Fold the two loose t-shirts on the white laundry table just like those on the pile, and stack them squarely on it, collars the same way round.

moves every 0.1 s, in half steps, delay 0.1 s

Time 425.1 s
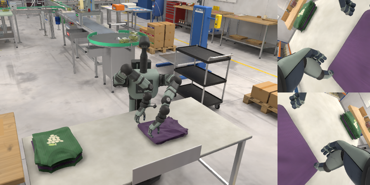C526 R514765668516598513423521440039t513514605i518565605m504565605r489565602e483667691 L536765625520598506593479530039t513486605i517435605m503435606r489435602e577687689

R498532501502502495500 L497532503502500495500
R496538501504502494500 L498538505502500495500
R498540501505502496500 L498540505502500495500
R499538503503500497500 L498538505500500494500
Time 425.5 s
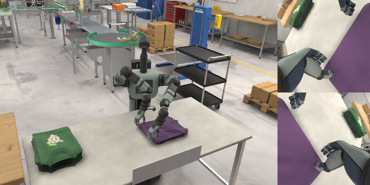C526 R514773668520597515423525441039t513514605i518565605m504565605r489565602e483671688 L536772625523597508592475530039t513486605i517435605m503435606r489435602e575691688

R499538503502500495500 L498540505500500494500
R499534503502500495500 L499534503500500496500
R498528501503502497500 L499526503503500497500
R499518503 L499516503501500497500
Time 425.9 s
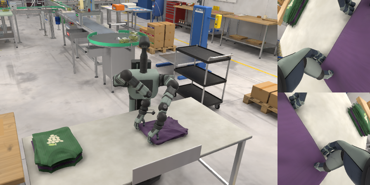C526 R514780668523596517423528442039t513514605i518565605m504565605r489565602e483676684 L536780625527596509591472529039t513486605i517435605m503435606r489435602e572696686

L500508504
hold
Li500498500
Ri500501501
R503502503501500497500t500505500i500498501m500497500r500497500 L504506505501500497500t500496500i500503500m500503500r500503500
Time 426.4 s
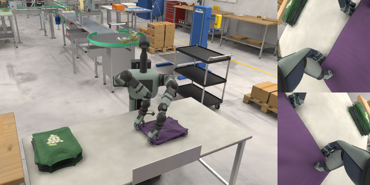C526 R514781668523596517423528443038t513514605i518564605m504564605r489565602e483677683 L535781625527596509591472529038t513487605i517437605m503436605r489435602e571697686

R504502505502500495500t500507500i500496501m500495500r500495500 L504506505502500495500t500495500i500504501m500505500r500505500
R506504504504500494500i500495500 L507506506504500492500t500495500
R507504506506500493500t500506500i500495500m500495500r500495500 L507506506504500492500t500495500i500504500m500505500r500505500
Rt500505500i500495500m500495500r500496500 L508506505502500493500t500495500i500504500m500505500r500505500
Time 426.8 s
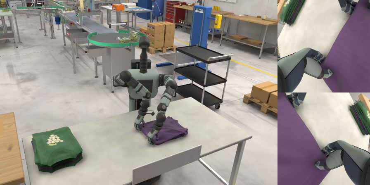C526 R515782668525595518424531443028t513519605i518559605m504560605r489561602e482677683 L536781626530595510590469529029t512483605i517442605m503441605r489440602e569697686

R505502507505498496500t500505500i500496500m500495500r500495500 L510506505502500493500t500495500i500504500m500505500r500505500
R507502506506498493500t500505500i500495500m500495500r500496500 L508504505502500493500t500494500i500503501m500505500r500505500
R507502506t500506499i500495500m500495500r500496500 L508504505504500492500t500494499i500503500m500505500r500505500
R505502507504500494500t500507499i500496500m500495500r500495500 L507504506504500492500t500494499i500504500m500505500r500505500
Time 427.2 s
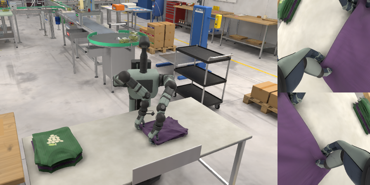C526 R516782669529593522425536444018t513524605i518554605m504554605r489555602e479678682 L537781626534593511589464529019t512478605i517447605m503447605r489446602e568697686

R505504507504500494500t500507499i500495500m500495500 L507504506502500493500t500494500i500504500m500505500r500505500
R505504507504500494500i500495500m500494500r500495500 L508504505502500495500m500505500r500505500
R507502506504500494500t500506500i500496500m500494500r501495500 L508504505502500495500t500495500i500504500m500505500r500505500
R507504506505500496500t500501499i500495500m500494499r501495500 L508506505502500493500t500492499i500505500m500506500r500505500
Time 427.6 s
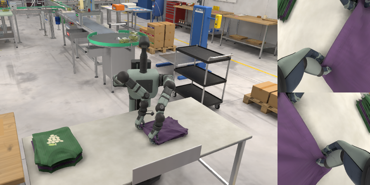C526 R516782669532592524427540445010t513526605i518549605m504549606r489550602e477678682 L538782626538592512587460528012t512475605i517451605m503452606r489452602e566697686

R505504507505500496500i500494500m500494499r500495500 L508506505502500493500t500496499m500506499r500505500
R504504505i500494500m500493499r500495500 L508506504502500495500i500505500m500507499r500505500
R504502505501498497500i500494499r500495500 Li501500500m500507499r500505500
Ri500494498m500494499r500495500 L506504504t500494499i501500500m501505499r500505500
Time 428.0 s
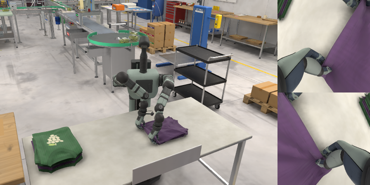C526 R517782670535590526428543446008t513523605i518543606m503543606r489544602e476679681 L539782627541590513586457527009t512477606i517455606m503456606r489457602e564698686

Rt500510498m500498498r500494500 Lt501482495i500507497m501504497
Rt501522493i499489495m500495496 Lt503471489i499513494m501507495
Rt503533487i498484492m501492495 Lt504463483i498518491m501509494
Rt503534485i497482491m501491495 Lt504465484
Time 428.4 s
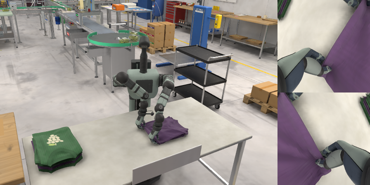C526 R518783670535590526428544446005t514524605i520541605m503542605r489540603e475679681 L539782627542590513586456527005t513474605i519456605m503458605r489460603e563698686

Ri496483491
Ri497481491
Rt503533485i498480490m501490495
hold
Ri497480490m501489495
Rt503534484
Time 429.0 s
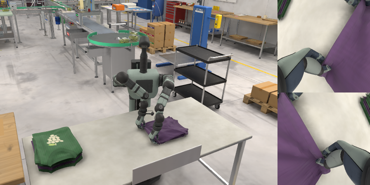C526 R518782670535590526428544446004t514525605i518542605m503542605r489540603e475679681 L539782627542590513586456527004t513472605i518456605m505457606r489460603e563698686

R501492502499500503500m501489494 L501494504499500503500
R501480504496500508500 L503482503496500508500
R503462503492500512500 L506464504497500514500
R506444504489498515500t503535484m501489494 L507446506494500517500
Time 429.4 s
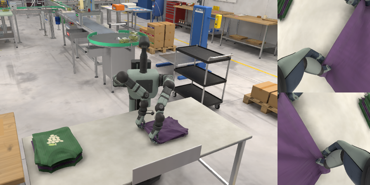C526 R518781670533591525427542445004t514525605i518541605m503541606r489539603e476678682 L539781627540591513587458527003t513472605i518456605m505457606r489460603e565696687

R506434504489498515500i497480489 L508436505494500517500i498518492m500511495
R504434505488498513500 L507432506494500517500
R500434500488496513500 L508434504494496517500i498519491m501511494
R499434496488492513500e513466534 L509436501494490517500t504466484i498520491e549476516
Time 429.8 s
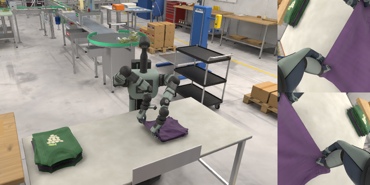C526 R518769670524596518425530441003t514526605i518542606m503541606r489539603e482669689 L541769627528595509591470529003t513472605i517456606m501458606r489460603e575687689

R498436494490488512500 L511436500496488517500m503511494e547480517
R497438493490488512500 L511436500495490515500t504466483e539480518
R494438489490490512500e511462547 L510438498494490513500t504465483i497520490
R493436488491490510500e514460555 L512438498494490513500
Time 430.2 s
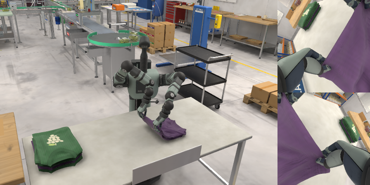C526 R518755669513598511427518434003t514527605i518543606m503542606r489539603e484661697 L542755627516598506592483536003t513472605i518456606m503458606r489461603e585681694

R493436486491490510500 L512436498494490513500i497520490m501512494
R493438486491490510500 L509438496494490513500
R490442485489488511500 L507440495494488513500
R489444483488486509500m501488493 L507446497493484511500
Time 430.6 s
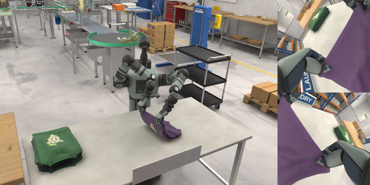C526 R516742665505600505431507428003t514527605i518543606m503542606r489539603e485654708 L545742626506600503590493544003t513472605i518456606m503458606r489460603e591676698

R489446483488484509500 L509446496492482512500
R489444481488482507500 L507444497492482512500
R485444478488482507500 L509444495492482512500
R484446474488482507500 L507444495492482512500
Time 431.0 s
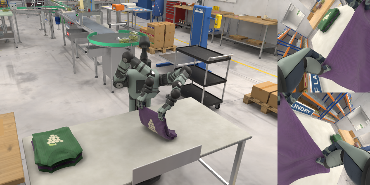C526 R514731660499600497440497420003t515527605i518543606m503542606r489539603e484649715 L546731624498600497584503554002t513472605i518456606m503458606r489460603e597672703

R483446472488482509500e478490510 L507446495492482512500
R482448470488482509500 L507446495492482512500
R482450470488482507500 L505450496492482512500
R482452470486482507500 L505452496491482510500
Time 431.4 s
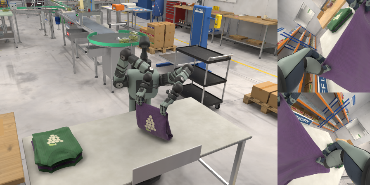C526 R511719654494599488451487414003t515527605i518544606m503542606r489539603e479646718 L548720623490599491575514564002t513472605i518456606m503458606r489460603e601670707

R481456471488482507500 L503454497490482508500
R480458469489480504500 L501458497490480508500e511496511
R479460467488480502500 L499460496489480506500
R480462465488480502500e459498492 L496460495489480506500
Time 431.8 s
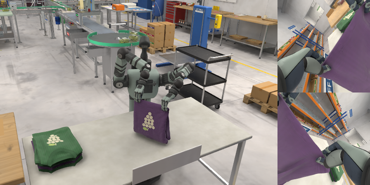C526 R508710647492597478464477409003t515528605i518544606m503542606r489539603e474644721 L549710621485597482565523573002t513472605i518456606m503458606r489460603e604668711

R480464465488480502500e456502485 L494460496491480505500
R480464463488480502500e450506480 L494464496491480505500
R478466463488480502500e447510477 L492466495489480506500
R477466462488480502500e447512479 L492466495489480506500
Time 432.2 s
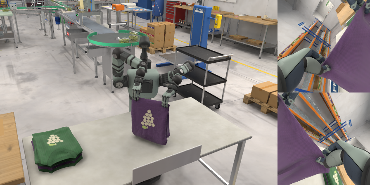C526 R504702638494595469479469408002t516528605i518544606m503542606r489539603e464644719 L548702620484595473552531579002t513472605i518456606m503458607r489460603e604665714

R478470463488480502500 L492470495489480506500
R478474463488480502500e451514484 L490472495489480506500
R478476465490480502500e444520476 L489476498491480505500
R475478462489480500500e441524475 L486476497491480504500
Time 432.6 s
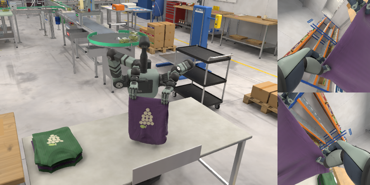C526 R500696630497592461493461408002t516528605i518544606m503542606r489539603e454647716 L546696618484592464539539583002t513472605i518456606m503458607r489460603e602663715

R473480461489480500500e444526481 L483478496490480502500
R472480459491480499500e448526486 L480478497490480502500
R473480461490478497500 L478480498490478502500
R471482462490478497500 L475482496490478502500
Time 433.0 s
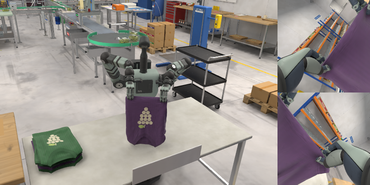C526 R495691621503589455506455411002t517528605i518544606m503542606r489539603e442652712 L543691616488589456525546585002t513472605i518456606m503458607r489460603e597660716

R471486462490478497500 L471484498490478502500
R471488462490478497500 L470486499490478502500
R475492469491482499500 L474492499493482503500
R482494479494486500500 L480496499494486502500
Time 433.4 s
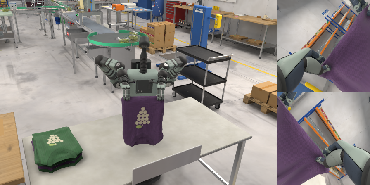C526 R489688612512586450519448417002t517529605i518544606m503542606r489538603e432658710 L537688615494585448511552585002t513472605i518456606m503458607r489460603e587656715

R492496490496492500500 L490498502496492501500
hold
hold
hold
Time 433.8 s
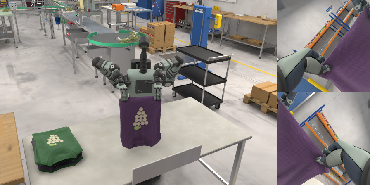C526 R486688608516584448524446420002t517529605i518544606m503541606r489538603e428661709 L534688614497584446505554584002t513472605i518456606m503458607r489460603e582656714

L503498503
hold
hold
L505498502
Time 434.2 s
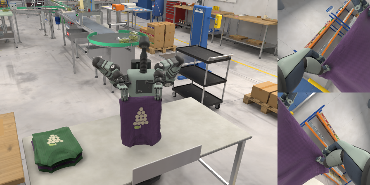C526 R486688608516584448524446420002t517529605i518544606m503541606r489538603e428661709 L534688614497584446505554584002t512472605i518456606m503458607r489460603e582656714

hold
hold
hold
hold
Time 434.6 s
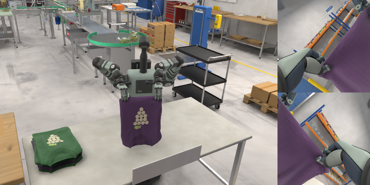C526 R486688608516584448524446420002t517529605i518544606m503541606r489538603e428661709 L535688614497584446505554584002t513472605i518456606m503458607r489460603e582656714

hold
hold
hold
hold
